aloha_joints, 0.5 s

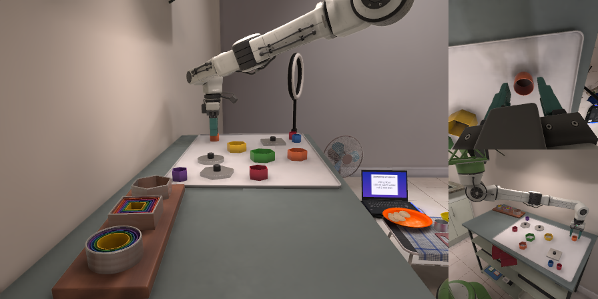R joints 19 73 78 25 -72 -80 -60, 869 -394 43, 0 0 -100, 27 -96 0, 52. Torso joints 435. Base. Camera 446 818 289, 29 -92 -25, -96 -29 -3
[0.327, 1.279, 1.366, 0.440, -1.265, -1.393, -1.043, 0.55, 0.435, 0.000, 0.000, 0.000]

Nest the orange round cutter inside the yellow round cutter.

[0.335, 1.275, 1.362, 0.422, -1.262, -1.385, -1.032, 0.36, 0.435, 0.000, 0.000, 0.000]
